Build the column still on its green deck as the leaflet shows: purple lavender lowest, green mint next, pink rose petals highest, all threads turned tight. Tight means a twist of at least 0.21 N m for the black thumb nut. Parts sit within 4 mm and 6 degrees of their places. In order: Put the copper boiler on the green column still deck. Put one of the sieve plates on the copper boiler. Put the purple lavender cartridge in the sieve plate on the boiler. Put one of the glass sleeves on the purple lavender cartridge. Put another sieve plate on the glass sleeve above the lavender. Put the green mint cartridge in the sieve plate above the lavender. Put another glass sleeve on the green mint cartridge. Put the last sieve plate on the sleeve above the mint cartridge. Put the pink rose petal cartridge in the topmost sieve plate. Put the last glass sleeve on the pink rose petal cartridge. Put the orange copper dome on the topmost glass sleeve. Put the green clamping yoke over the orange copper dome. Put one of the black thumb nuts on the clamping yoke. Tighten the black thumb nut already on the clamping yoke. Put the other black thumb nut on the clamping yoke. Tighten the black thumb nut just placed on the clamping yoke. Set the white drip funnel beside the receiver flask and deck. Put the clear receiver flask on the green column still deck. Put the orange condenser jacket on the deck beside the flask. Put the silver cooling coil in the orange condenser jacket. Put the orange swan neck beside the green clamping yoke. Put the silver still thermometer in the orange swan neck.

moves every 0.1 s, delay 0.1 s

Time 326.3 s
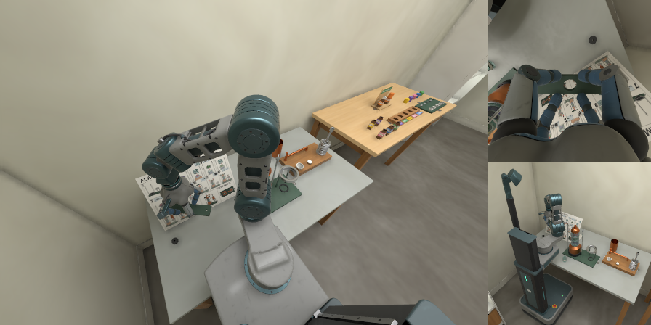C548 R445647326499600500435500576048t500466657i534500657m500534657r466500657e506548317

R532474532501483499500t500522490i467500483m500467483r532500484
R532474531501483499500t500523489i466500482m500466482r533500483
R533474530500483499500t500524489i465500482m500465482r535500482
R535474530500483500500t500525489i464500481m500464481
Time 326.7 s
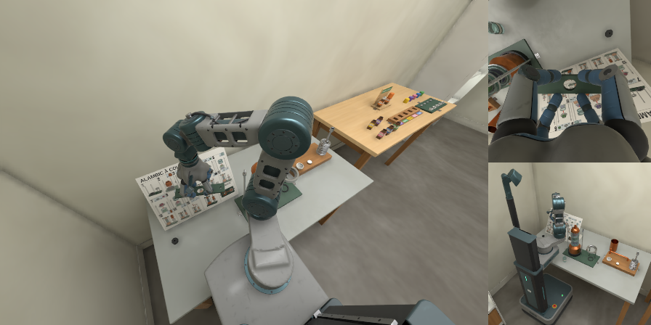C548 R459636340499600500418500557048t500466657i534500657m500534657r466500657e522549316

R536475529501483500500t500525488i463500480m500463480r537500481
R537474527501483499500t500526488i462500479m500462479r538500480
R538474525500485499500
R539474523500487499500
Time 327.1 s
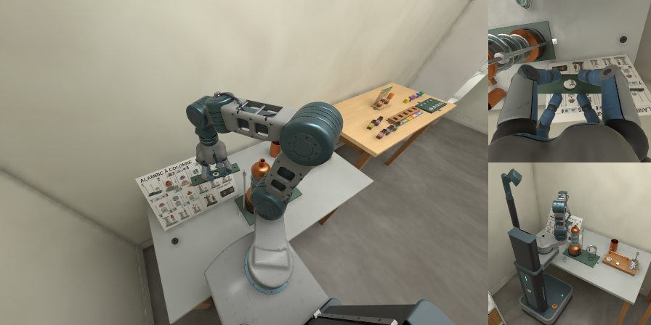C548 R475624352499600500406499534048t500466657i534500657m500534657r466500657e533549312

R541474520500492499500e518499491
R541474516
R543475512
R544476508
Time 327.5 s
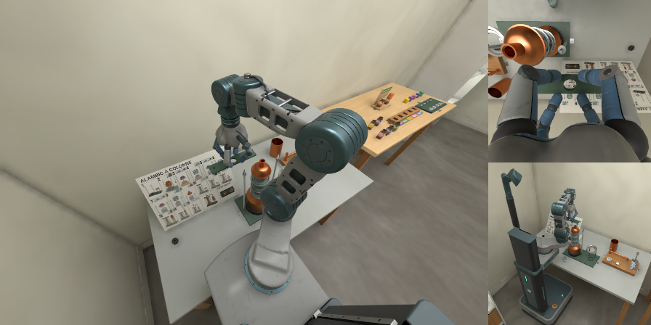C548 R492614360500600500403500525048t500466657i534500657m500534657r466500657e540550308

R540481503
R534486500
R530489498e520498492
R529494495e528495494
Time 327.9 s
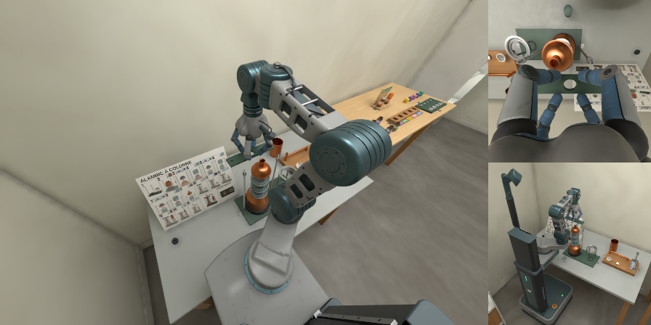C548 R509606361500600500403500525048t500466657i534500657m500534657r466500657e546550301

R529502492e524497489
R519511493
R507517496
R502514499
